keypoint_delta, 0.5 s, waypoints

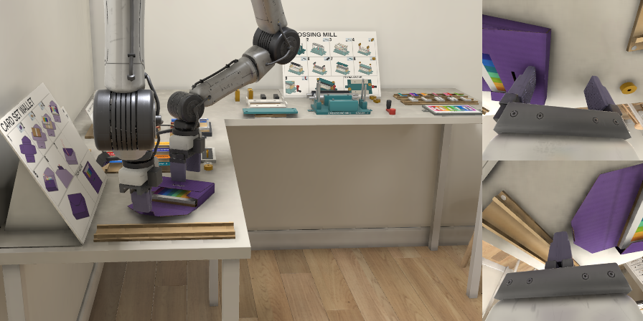R -216 540 1337, 3 100 9, 32 -9 94, 0. L -139 546 1594, -1 100 -4, 33 4 94, 84. Base. Camera 1384, 0 31 95, 100 -1 0

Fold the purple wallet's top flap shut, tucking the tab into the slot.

R501512501499501501499500501 L500504499505498508502501499 B500500500
